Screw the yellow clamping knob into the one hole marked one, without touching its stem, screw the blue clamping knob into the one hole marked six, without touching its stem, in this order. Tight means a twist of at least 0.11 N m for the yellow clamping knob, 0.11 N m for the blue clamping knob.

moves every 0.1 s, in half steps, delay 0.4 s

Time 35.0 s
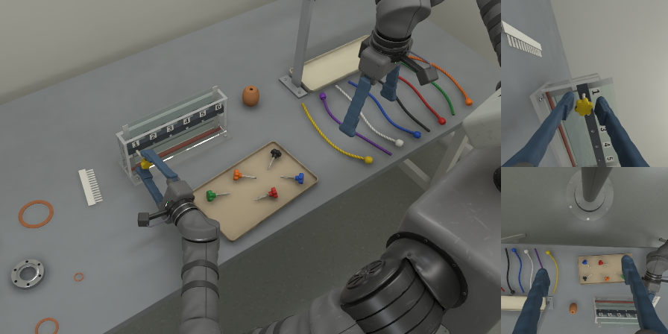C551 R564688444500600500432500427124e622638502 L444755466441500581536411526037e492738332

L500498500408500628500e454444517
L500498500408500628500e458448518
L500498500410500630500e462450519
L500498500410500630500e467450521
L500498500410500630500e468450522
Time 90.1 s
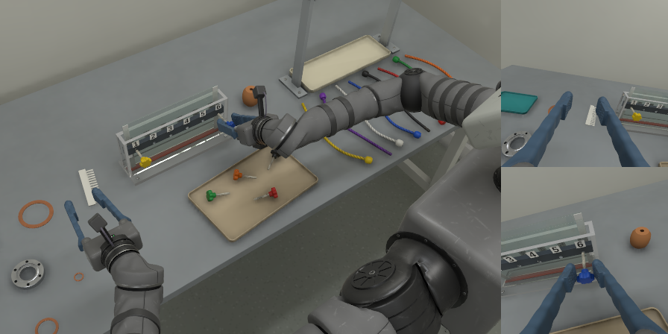C551 R494754500446554564581512558028e605713491 L422728415443517580581500558042e477687287

R501500496
R505500491
hold
hold
hold
hold
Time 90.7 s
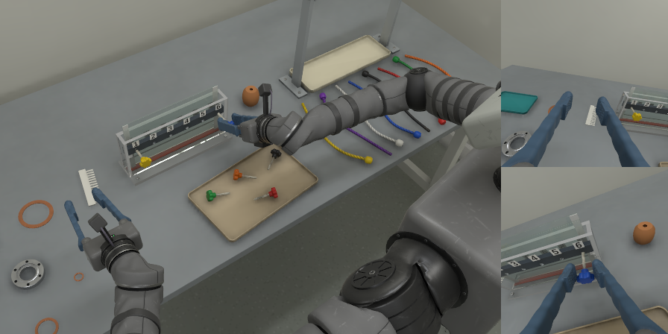C551 R494754500444554563580517557028e607713492 L422729415443518580581500558042e477687287

R504502496503500497500
R504502493505500491500
R505502491512498484500
R501500496516500477500
R500500497519500471500
R499500499522502468500
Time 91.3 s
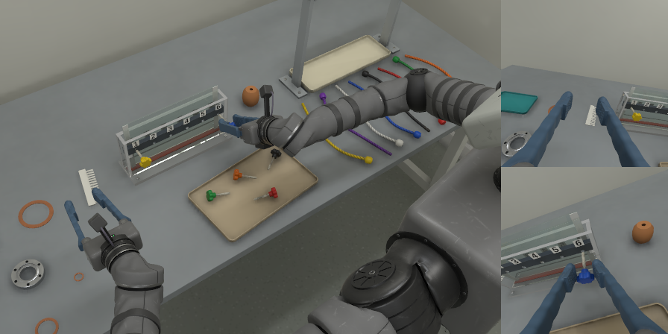C551 R495754498444554563580515558028e607713492 L422729415443518580581500558042e477687287

R499500499525500465500
R499500499525500465500
R499500499523500467500
R499500499519502471500
R500498500516502477500
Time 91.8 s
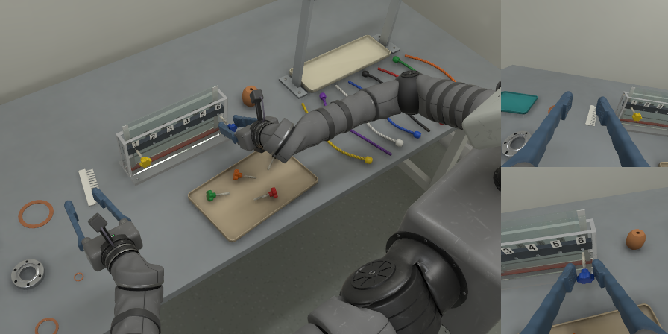C551 R495754498455554571581491558028e600713488 L422729415443518580581500558042e477687287

R500498500512500484500
R500498500507500490500
R500500500
R500500500501500499500
hold
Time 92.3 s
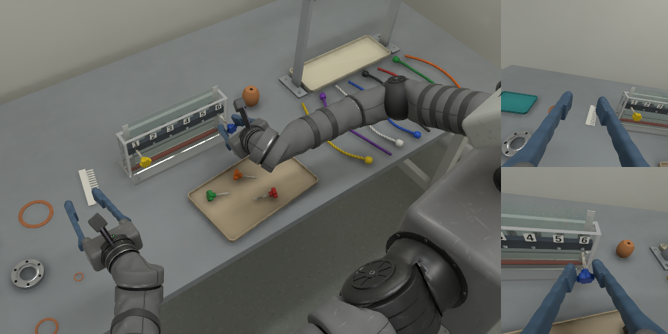C551 R495754498465551579577467555028e592713483 L422729415443518580581500558042e477687287

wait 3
R497500503
R496500504
R494500506
R496500504
R496500504
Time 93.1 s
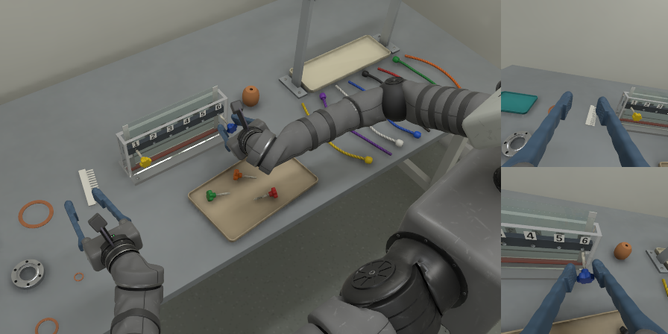C551 R495754498466551579576466555028e592713483 L422729415443518580581500558042e477687287

hold
R499500501
hold
R499500501
R500500503494500506500
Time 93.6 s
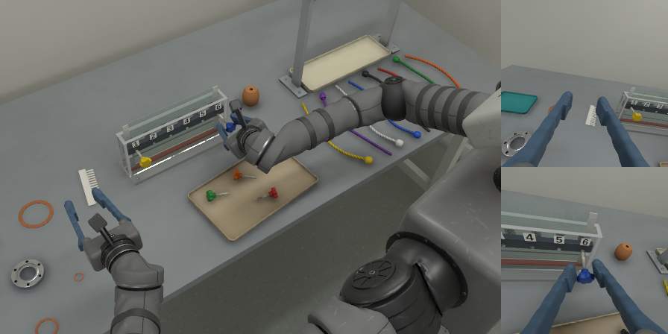C551 R494754499466551579576466555028e591712483 L422729415443518580581500558042e477687287

R500500503486500517500
R500500503479500527500
R500500503475500535500
R500500503475500537500
R499500504474500539500
R500500503473500537500
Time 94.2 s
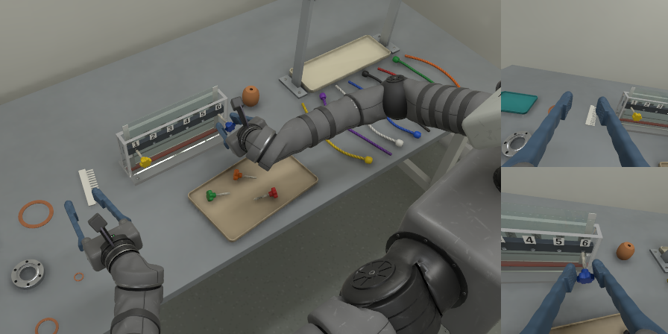C551 R494754499462553576579475556028e594712485 L422728415443517580581500558042e477687287

R500500503473498537500
R500498503478498532500
hold
R500500500495500509500
hold
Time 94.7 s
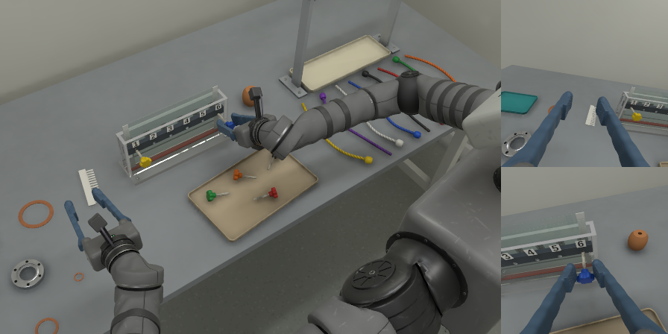C551 R494754500448555566581507558028e604713490 L422729415443517580581500558042e477687287

hold
hold
R504502496
R505502491
hold
hold
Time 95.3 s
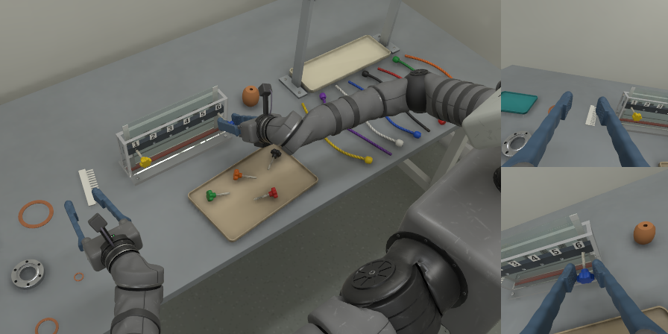C551 R494754500443554563580517557028e607714492 L422729415443518580581500558042e477687287

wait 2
R503498497503500497500
R506498494505500491500
R505500491512500484500
R503500494516500477500
R500500497519500471500
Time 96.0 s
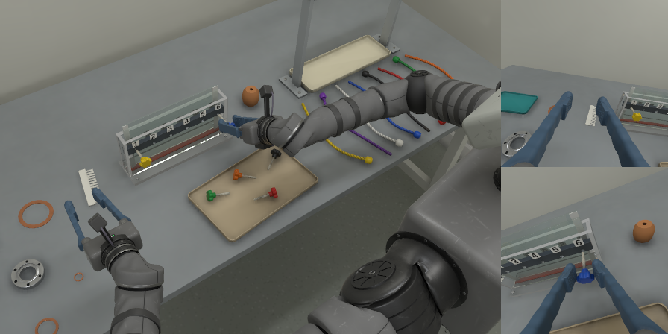C551 R494754499444554563580517557028e608714491 L422729415443518580581500558042e477687287

R499500499523500467500
R499498499525500465500
R499498499525502465500
R500498500522502468500
R500498500521500473500
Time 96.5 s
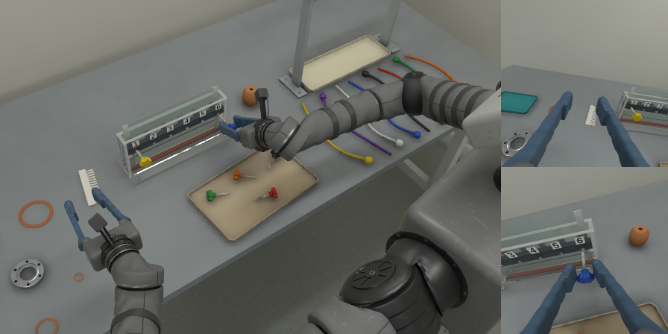C551 R495754498452555569581498559028e602714489 L422729415443518580581500558042e477687287

R500500500516500477500
R500500500514500483500
hold
hold
hold
